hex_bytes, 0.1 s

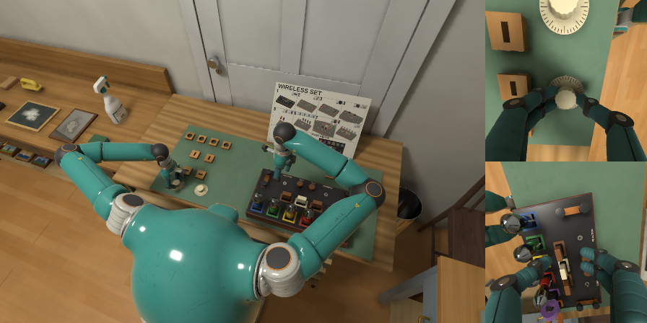R 75 907 559, 0 100 -1, 48 1 88, 42, tips 0 -30 145, 12 29 146, -12 29 146. L -399 1079 642, 0 100 0, -35 0 -94, 25, tips 0 22 146, 12 -20 148, -12 -20 147. Base. Camera 1118, -7 82 56, 100 8 0

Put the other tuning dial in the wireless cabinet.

91A7958177FF7FA80DA8E8008008008008008008008008008008067BE8017FF7E3E9C8007D97F780081F7F28007FA7F0800800800
